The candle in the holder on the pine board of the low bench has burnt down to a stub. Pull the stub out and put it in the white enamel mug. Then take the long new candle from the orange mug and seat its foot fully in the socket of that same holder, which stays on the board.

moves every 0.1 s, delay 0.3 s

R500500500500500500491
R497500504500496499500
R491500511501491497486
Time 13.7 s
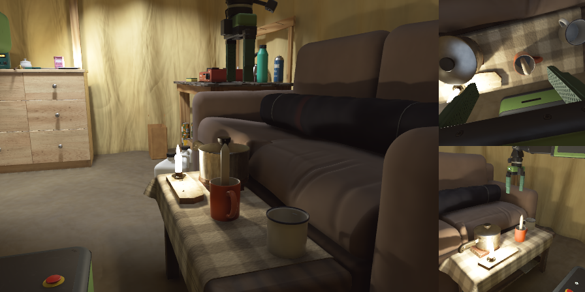C512 R508503472500600500529500404110e485436463

R482499521503483494500
R473499530504476492491
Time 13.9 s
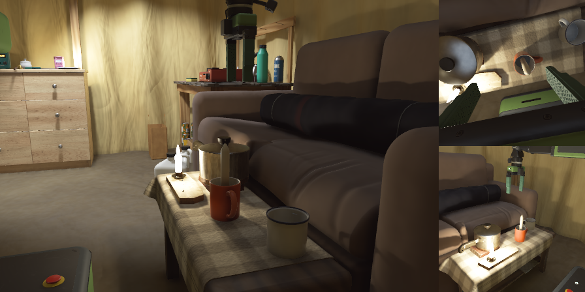C512 R508503472500600500530500405101e485436463

R466498538506469490500
R461496544508465489491
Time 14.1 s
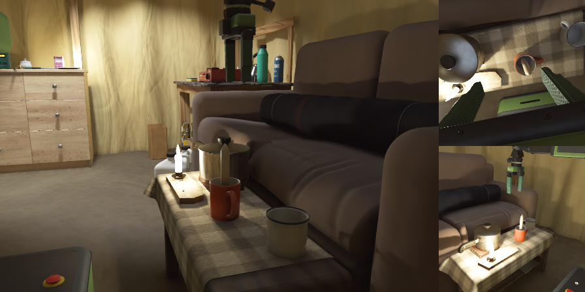C512 R506503475502600501536500407092e481436464

R458495548510462489500
R457493551511460489492
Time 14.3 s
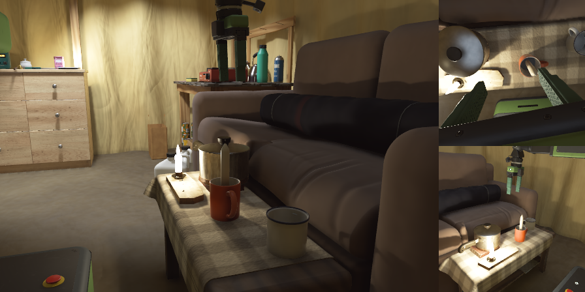C512 R501503480507600504550500413083e474436467

R457492553512459490500
R457490555513458492494
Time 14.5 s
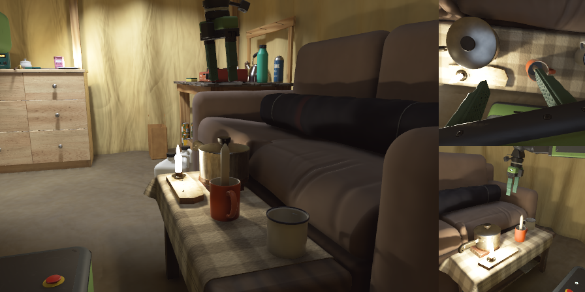C512 R495502487512599511566500425074e465436469

R457489556514458494500
R457488556515458496500
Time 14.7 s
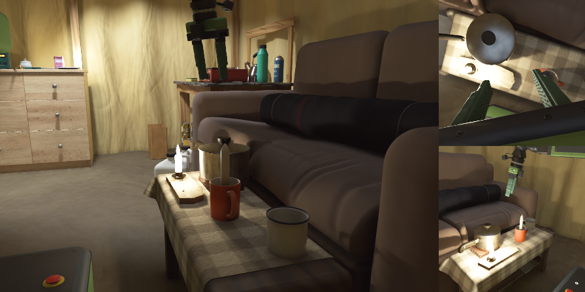C512 R488501495514597519581500441066e457436470

R457487553515460497500
R458486548514463499500
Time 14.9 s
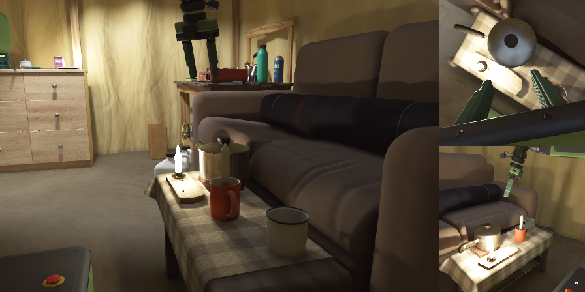C512 R480499506511594531594500466060e452436472

R461487539513468500500
R467488530511475501500
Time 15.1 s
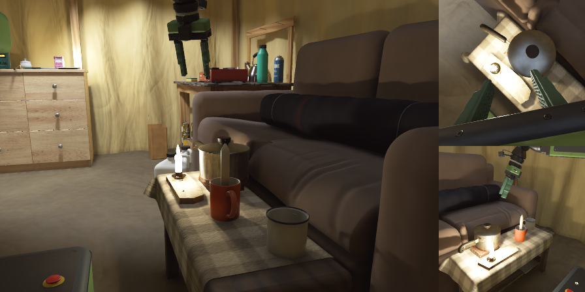C512 R475498512507592538598500482060e450436474

R476491521508482501500
R486494512
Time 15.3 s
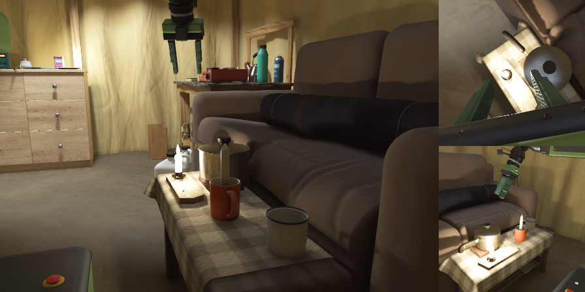C512 R467496521498589546600500504060e448436475

hold
hold
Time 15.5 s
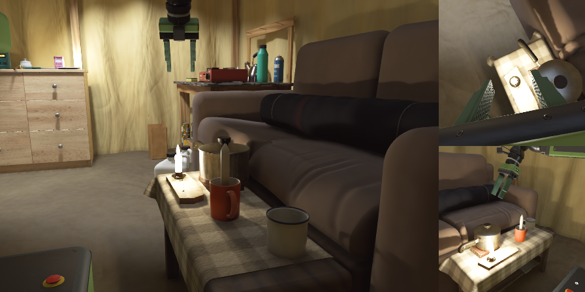C512 R464494524494587549599500514060e448436476

hold
hold
